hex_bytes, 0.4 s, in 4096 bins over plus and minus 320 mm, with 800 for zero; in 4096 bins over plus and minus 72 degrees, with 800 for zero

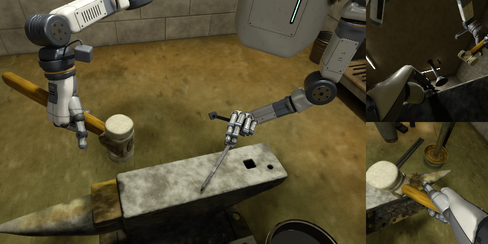R -177 455 420, 47 85 23, -42 44 -79, 0, tips 64 97 78, 21 33 76, 5 30 63, -12 29 57, -27 33 62. L 163 535 464, -34 0 -94, 1 100 0, 0, tips 16 -40 124, 24 -53 125, 7 -53 125, -10 -43 56, -22 -41 51. Camera 539, 4 71 70, 100 -6 0

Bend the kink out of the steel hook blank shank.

8537C783580181B7F3FFF800800800800800800800800800800800800800800800800800800800800800FF07F88028008037F68067FF80B7F8800800800800800800
